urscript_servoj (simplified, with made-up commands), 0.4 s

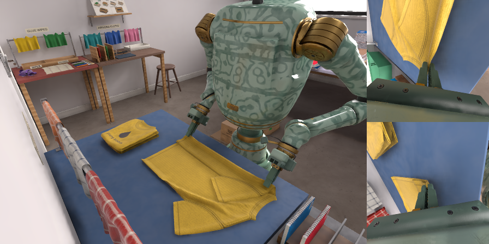R joints -32 24 -32 129 129 66 121, 249 -173 789, 65 0 -76, -76 -2 -65, 3. L joints -42 29 -13 131 -4 -51 145, 248 260 788, 65 0 -76, -76 0 -65, 5. Torso joints 364. Base. Camera 813 526 1376, -52 -69 -50, -78 62 -4
right: servoj([-0.5651, 0.4166, -0.5592, 2.2574, 2.2499, 1.1505, 2.1081])
right: rq_move(247)
left: servoj([-0.7370, 0.5021, -0.2272, 2.2849, -0.0756, -0.8927, 2.5392])
left: rq_move(244)
set_torso([0.364])
set_base([0.000, 0.000, 0.0000])

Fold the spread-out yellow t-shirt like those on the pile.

right: servoj([-0.5634, 0.4168, -0.5591, 2.2566, 2.2519, 1.1519, 2.1064])
right: rq_move(198)
left: servoj([-0.7350, 0.5018, -0.2280, 2.2840, -0.0741, -0.8950, 2.5396])
left: rq_move(200)
